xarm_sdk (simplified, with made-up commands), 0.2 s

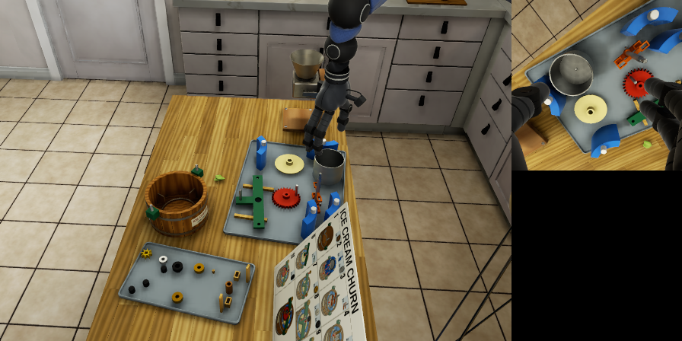R 572 -368 196, -1 1 -100, 49 87 1, 112, tips 0 -68 177, 15 66 178, -15 66 178. Base. Camera 581 627 947, 14 -73 -67, -98 -20 1
arm.set_servo_cartesian([572.4, -367.6, 196.1, 179.6, -0.9, 150.4])
arm.set_gripper_position(623)
arm.move_thumb(0.0, -68.2, 176.6)
arm.move_index(15.2, 65.9, 178.4)
arm.move_middle(-15.2, 65.9, 178.4)
base.move(0.0, 0.0, 0.0)

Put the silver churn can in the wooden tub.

arm.set_servo_cartesian([566.5, -404.7, 173.1, 179.7, -0.6, 149.8])
arm.set_gripper_position(625)
arm.move_thumb(0.0, -67.7, 177.3)
arm.move_index(15.2, 66.3, 178.4)
arm.move_middle(-15.2, 66.3, 178.4)
